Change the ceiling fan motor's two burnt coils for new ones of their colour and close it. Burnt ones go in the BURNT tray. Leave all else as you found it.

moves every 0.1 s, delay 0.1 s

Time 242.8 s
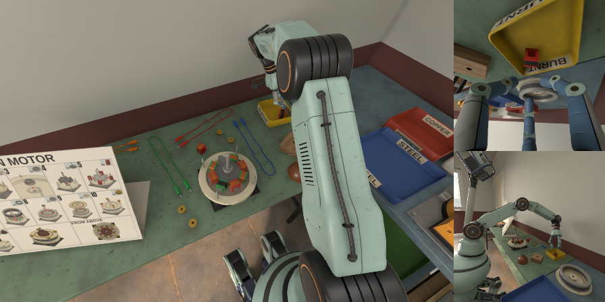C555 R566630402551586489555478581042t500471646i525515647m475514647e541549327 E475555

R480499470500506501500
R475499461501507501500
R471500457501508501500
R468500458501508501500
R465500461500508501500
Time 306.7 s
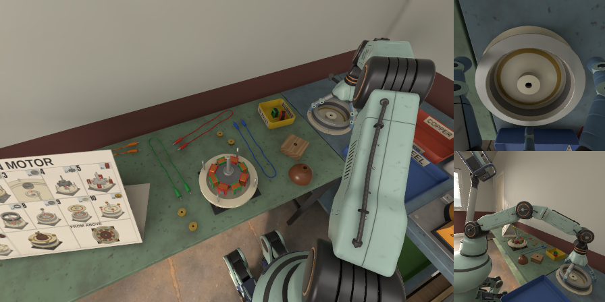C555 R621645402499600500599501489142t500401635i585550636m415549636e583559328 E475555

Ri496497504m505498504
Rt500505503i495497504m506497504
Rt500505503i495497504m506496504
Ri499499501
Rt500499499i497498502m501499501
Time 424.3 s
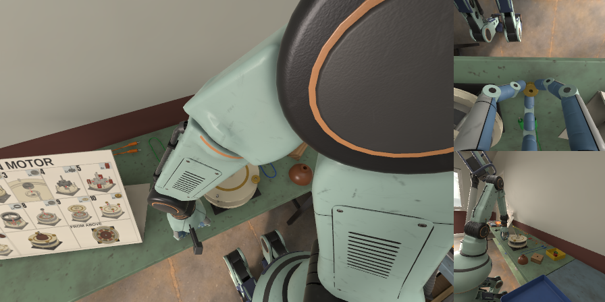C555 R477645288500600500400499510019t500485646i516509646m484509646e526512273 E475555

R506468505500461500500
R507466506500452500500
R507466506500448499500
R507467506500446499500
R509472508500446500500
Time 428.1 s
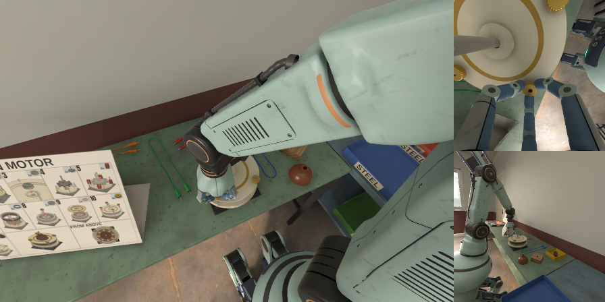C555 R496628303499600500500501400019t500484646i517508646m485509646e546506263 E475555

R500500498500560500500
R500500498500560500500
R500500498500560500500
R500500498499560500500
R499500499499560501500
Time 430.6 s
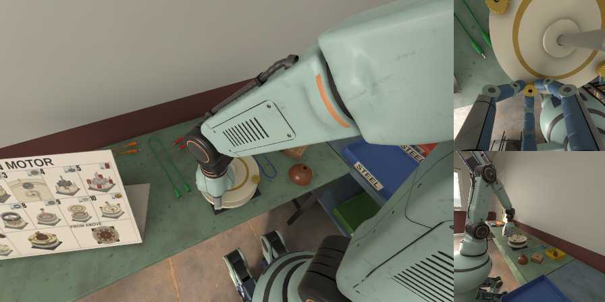C555 R496628303499600501591501458019t500484646i516509646m484509646e546506263 E475555

hold
hold
Rt500510495i487494493m510495495
R502499500500495500500t500503498i495498498m504498498
R502499500500474500500t500499500i501501500m499501500
R501499499500452500500t500497500i503502500m498502500
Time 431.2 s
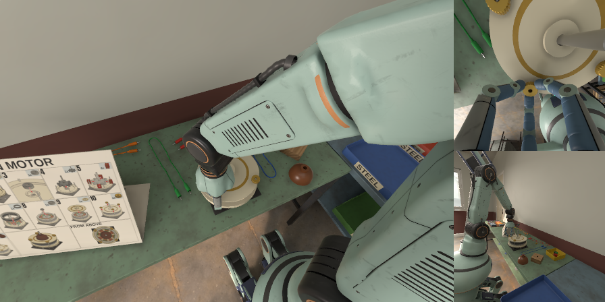C555 R496628303499600501592501460020t500483646i516509646m484508646e546506263 E475555

R501500499500443500500t500496500i505502500m497504500
R500500500500441500500t500493500i505503500m496504500
R500500500500440500500m497502501
R500500500500441500500t500497500i501501501
R500500500500441500500
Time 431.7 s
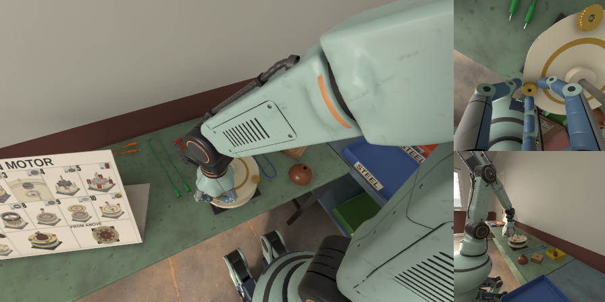C555 R496628303499600501582500558033t500476647i522512646m479512646e546506263 E475555

R500500500500441500500
R500500500500442500500i499500500
R500500500500441500500
R500500500500441500500
R500500500500442500500
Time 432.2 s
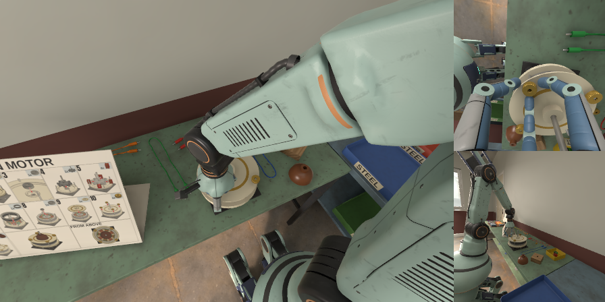C555 R496628303499600501484499599033t500475647i522512647m479512647e546506263 E475555

R500500500500441500500
R500500501500441500500
R500500501500441500500
R500500500501441500500
R500500500501441500500
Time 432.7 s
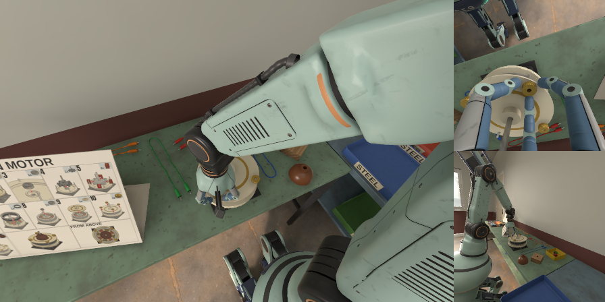C555 R496628303499600500405499530033t500475647i521512647m479512647e546506263 E475555

R500500500500441499500
R500500500500441499500
R500500500500442500500
R500500500500441500500
R500500500500441500500
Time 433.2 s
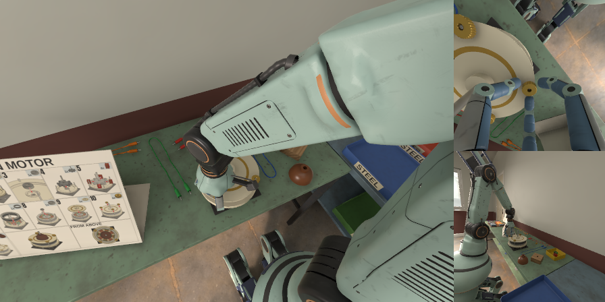C555 R496628303500600501431500427033t500475647i521513647m479512647e546506263 E475555

R500500500500440500500
R500500500500441500500
R500500500500441500500
R500500500500445500500
R500500500500466500500
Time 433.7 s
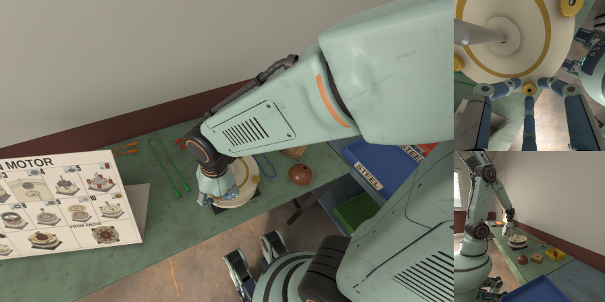C555 R496628303500600500536501407033t500475647i521513647m479512647e546506264 E475555

hold
hold
hold
Rt500505500i495497500m505497500
hold
Rt500505500i495497500m505497500
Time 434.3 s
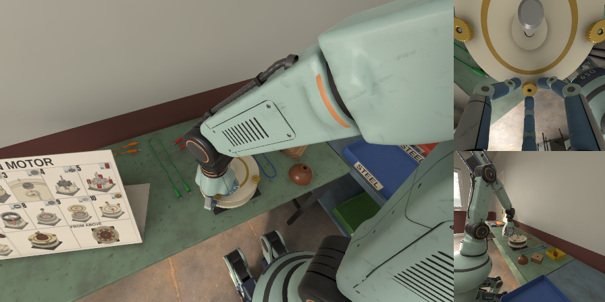C555 R496628303500600501562501422032t500476647i521512647m479512647e546506263 E475555

R500500500500502500500t500505500i495497500m505497500
R500500500500505500500t500505500i495497500m501500500
R500500500500511500500t500501500i498499499m503498499
R500500500500529500500t500505497i492495495m509495495
R500501500500548500500t500509495i487493492m514491492
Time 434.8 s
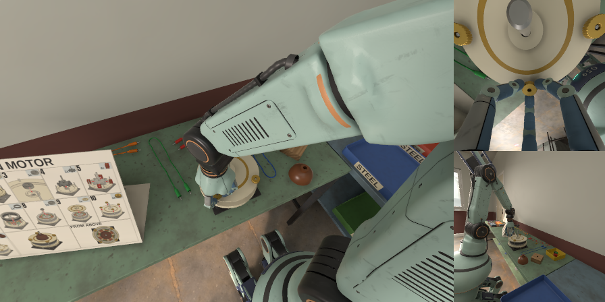C555 R496628303500600501555501416022t500481647i516509648m483510648e546506263 E475555

R500500500500556500500t500510495i486493493
R500500500500557500500t500511495i485493492m514491492
R500500500500558500500t500512494i484492491m515490491
R500499500500558500500i483492491m516490491
R500499500500558500500
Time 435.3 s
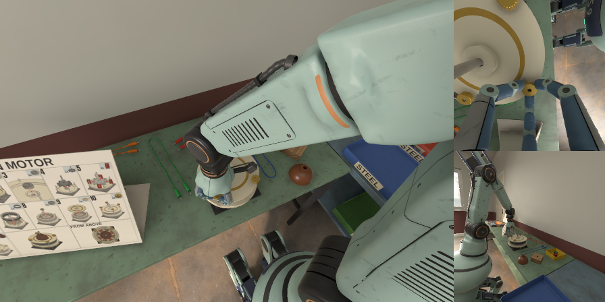C555 R496628303499600501458500409019t500482646i516508646m485509646e546506264 E475555

R500500500500558500500
R500500499500559500500
R500499499500558500500
R500499500500557500500
R500500500500558500500
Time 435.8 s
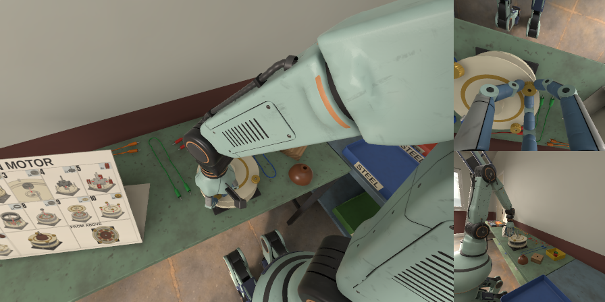C555 R496628303500600501400500496019t500482646i515508646m484508646e546506263 E475555

R500500499500558500500
R500499499500558501500
R500499499500558501500
R500500499500558500500
R500500500499559500500
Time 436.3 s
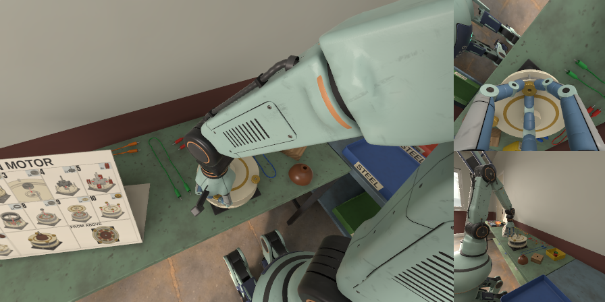C555 R496628303499600501451499587019t500482646i515509646m484509646e546506263 E475555

R500499500500558500500
R500499499500559500500
R499500499500559500500
R500500500500558500500
R500499500500557500500
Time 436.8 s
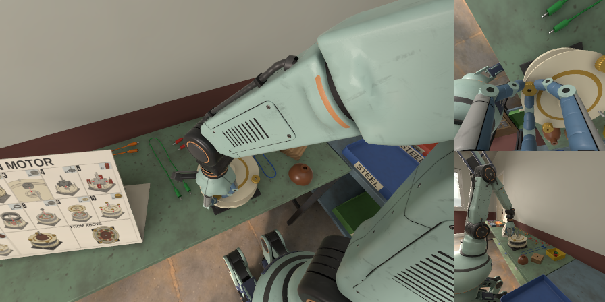C555 R496629303500600500557500582019t500483646i515509646m484509646e546506264 E475555

R500500500500558500500
R500500500500558500500
R500499500500559500500
R500500500500555500500
R500500500500533500500
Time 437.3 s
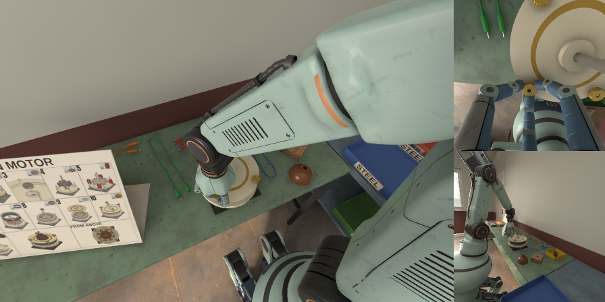C555 R497629303500600500599500487019t500482646i515509646m485509646e546506264 E475555

R500499500500511500500
Rt500510496i485493493m514492493
Rt500508497i488495494m511493495
hold
R500500500
Rt500507497i490496495m509495495
Rt500502499i497499499m503498499
R500500500501496500500t500499500i501500500m499501500
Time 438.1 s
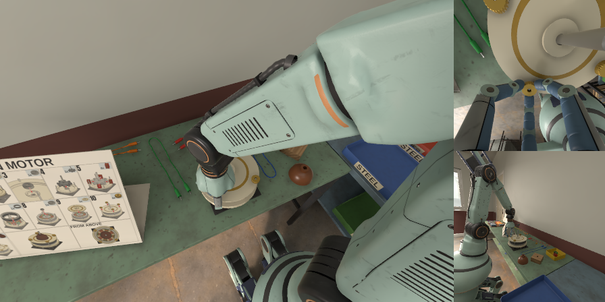C555 R496629303499600500591501459020t500482646i515509647m484509647e546506264 E475555

R500500500501475500500t500497500i503501500m497501500
R500500500500453500500t500495500i504502500m496502500
R500500500500444500500t500494500i505503500m495503500
R500500500500441500500t500497500m497502500
R500500500500442500500i502501500
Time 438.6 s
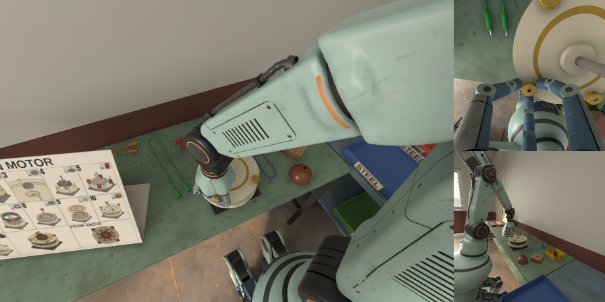C555 R496629303499600501599500517029t500477646i520511647m480511647e546506263 E475555

R500500500500442500500
R500500500500440500500
R500500500500441500500
R500500500500441500500
R500500500500441499500
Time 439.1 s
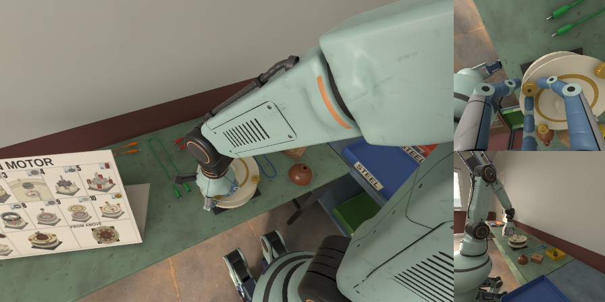C555 R496629303499600501529499596033t500476646i522512647m479512647e546506263 E475555

R500500500500441499500
R500500500500441500500
R500500500500440500500
R500500500500441500500
R500500500500442500500
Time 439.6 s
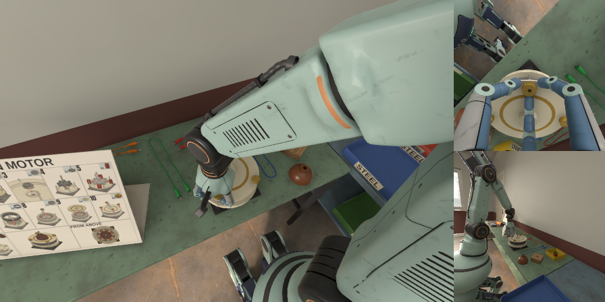C555 R496629303499600501426499567033t500476646i522512647m479512647e546506263 E475555

R500500500500442500500
R500500500500440500500
R500500500500441499500
R500500500500441499500
R500500500500441500500
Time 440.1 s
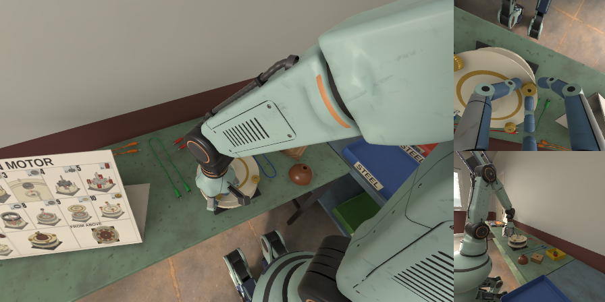C555 R496629303499600500407500464033t500476646i522512647m479512647e546506264 E475555

R500500500500441500500
R500500500500441500500
R500500500500440500500
R500500500500442500500
R500500500500441500500
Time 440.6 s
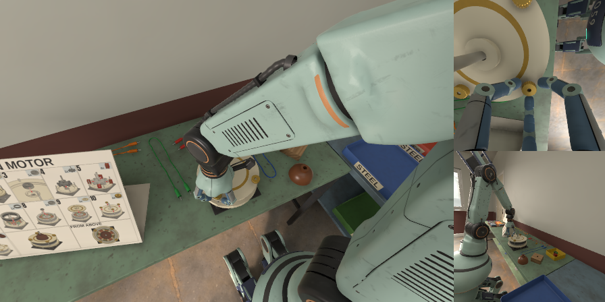C555 R496629303500600500492500400033t500476646i522512647m479512647e546506264 E475555

R500500500500445500500
R500500500500466500500
R500500500500488500500
hold
hold
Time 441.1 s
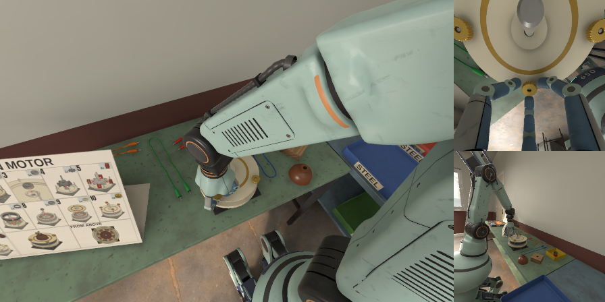C555 R496629303500600500562500422033t500476646i522512647m479512647e546506264 E475555

Rt500505500i495497500m505497500
R500500500500501501500
Rt500505500i495497500m505497500
R500500500500501500500t500505500i495497499m506497499
R500500500500505499500t500502500i499500499m506497499
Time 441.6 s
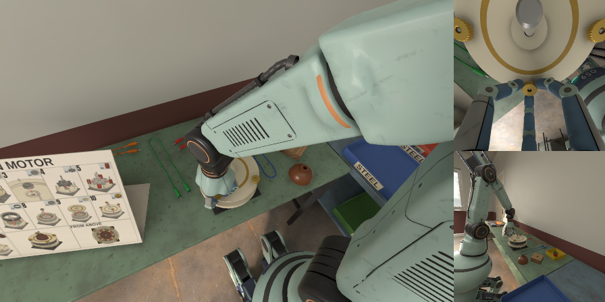C555 R496629303499600501562501421023t500481647i518510647m483509647e546506263 E475555

R500500500500511500500t500502499i495497498m504498498
R500500500500529500500t500507497i489494495m510494495
R500500500500548500500t500509495i486492493m512492493
R500500500500557500500t500510495m512491493
R500500500500558500500t500511495i486493493m513490492
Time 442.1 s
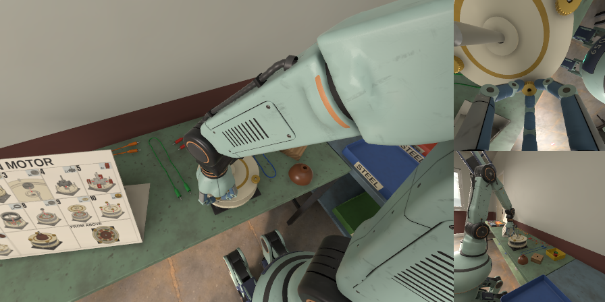C555 R496629303499600501512501401020t500482646i516509646m486509647e546506264 E475555

R500500500500558500500t500512494i485492492m514489491
R500500500500558500500i484491491
R501500500500558500500
R501500500500558500500
R501500500500559500500
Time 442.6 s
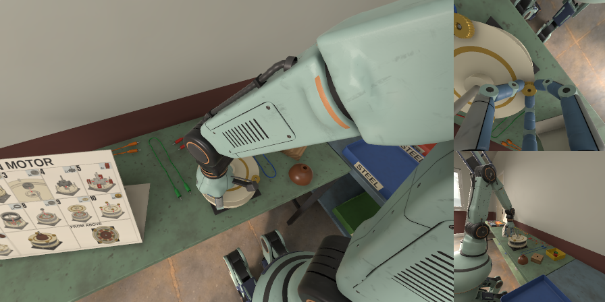C555 R496629303499600501417500445019t500482646i515509646m486509646e546506264 E475555

R500500500499558500500
R500500500499558500500i485491492m514488491
R501500499500558500500
R501500499500558500500
R500500499500558500500
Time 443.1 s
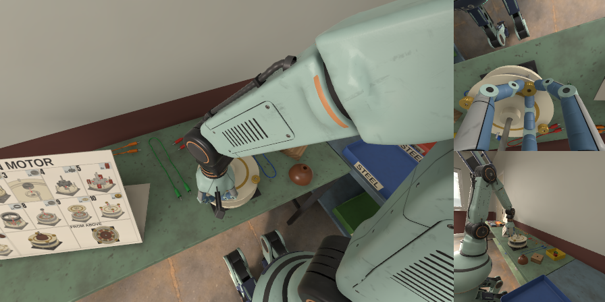C555 R496629303499600501413499549019t500482646i515509646m485509646e546506264 E475555

R500500499500559500500
R500500499500558500500
R500500499500558500500
R500500499500559500500
R500500499500558500500
